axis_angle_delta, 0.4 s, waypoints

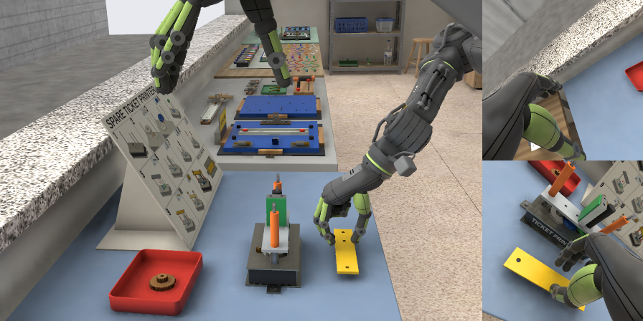R 377 -292 44, 0 0 -100, 100 -5 0, 27, tips 15 26 124, 24 68 125, 6 68 125, -10 40 66, -22 39 59. L 551 66 410, 0 0 -100, -100 0 0, 96, tips 15 12 123, 21 -106 124, 4 -106 125, -13 -107 122, -28 -104 102. Base. Camera 503 619 513, 6 -94 -33, -100 -5 -3

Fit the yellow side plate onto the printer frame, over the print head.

right position: 0.0 0.0 0.0; gripper: 4.8; thumb: 0.0 -1.1 0.0; index: 0.0 1.0 0.0; middle: 0.0 1.0 0.0; ring: 0.0 0.0 0.0; little: 0.1 0.0 -0.1
left position: 0.0 0.0 0.0
base: 0.0 0.0 0.0
